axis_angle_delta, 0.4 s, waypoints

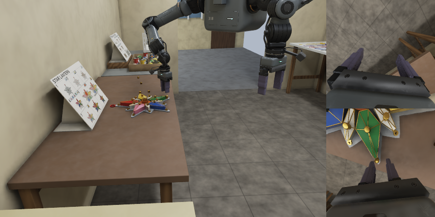R 296 -248 61, 0 0 -100, -2 -100 0, 32. L 300 450 244, 0 0 -100, 100 0 0, 94. Base. Camera 1136 923 545, -53 -75 -39, -81 59 -4

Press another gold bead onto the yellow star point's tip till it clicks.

right position: 0.8 -15.8 -0.1; rotation: -0.38 0.69 -0.62 0.1
left position: 0.0 0.0 0.0
base: 0.0 0.0 0.0
